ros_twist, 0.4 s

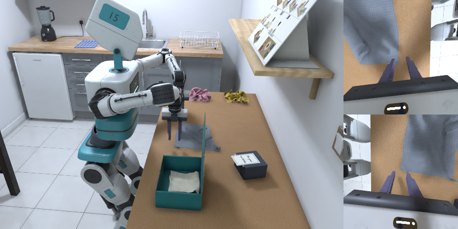R 354 -42 868, 0 1 -100, 100 0 0, 40. L 354 204 868, 0 0 -100, -100 0 0, 39. Base. Camera 458 -1298 1673, -8 88 -47, 100 10 0

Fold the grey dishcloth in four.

right_twist: {linear: {x: 0.008, y: 0.013, z: -0.030}, angular: {x: 0.00, y: 0.00, z: 0.00}}
right_gripper: {position: 0.041}
left_twist: {linear: {x: 0.022, y: 0.011, z: -0.029}, angular: {x: 0.00, y: 0.00, z: -0.11}}
left_gripper: {position: 0.039}
cmd_vel: {linear: {x: 0.000, y: 0.000}, angular: {z: 0.000}}
